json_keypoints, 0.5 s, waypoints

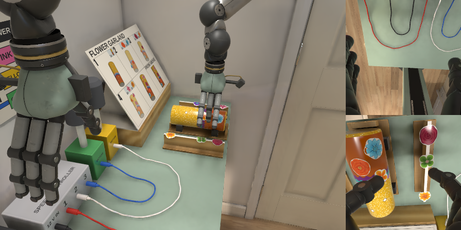R 368 -326 133, 0 0 -100, -2 100 0, 60, tips 0 -35 132, 23 103 129, 0 43 146, -23 102 129. L 537 159 307, 0 0 -100, 0 -100 0, 126, tips 0 76 145, 23 -74 147, 0 -74 147, -23 -74 147. Base. Camera 310 404 556, 21 -83 -52, -97 -25 0
{"right": {"points": [367.8, -326.8, 252.7, 368.5, -366.7, 132.6, 367.3, -286.3, 132.9], "thumb": [0.0, -34.9, 132.4], "index": [23.0, 102.8, 128.8], "middle": [0.0, 43.2, 146.1], "ring": [-23.0, 102.3, 129.1]}, "left": {"points": [537.0, 158.8, 427.4, 536.7, 85.9, 307.4, 536.6, 232.0, 307.5], "thumb": [0.0, 75.8, 144.9], "index": [23.0, -74.1, 146.5], "middle": [0.0, -74.1, 146.5], "ring": [-23.0, -74.1, 146.5]}, "base": [0.0, 0.0, 0.000]}

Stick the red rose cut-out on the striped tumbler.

{"right": {"points": [331.1, -275.3, 213.9, 331.5, -310.2, 93.8, 330.4, -239.5, 94.1], "thumb": [0.0, -32.0, 128.4], "index": [23.0, 102.7, 129.9], "middle": [0.0, 34.2, 132.8], "ring": [-23.0, 103.3, 129.1]}, "left": {"points": [537.1, 159.3, 427.3, 536.8, 86.2, 307.3, 536.7, 232.3, 307.4]}, "base": [0.0, 0.1, 0.000]}
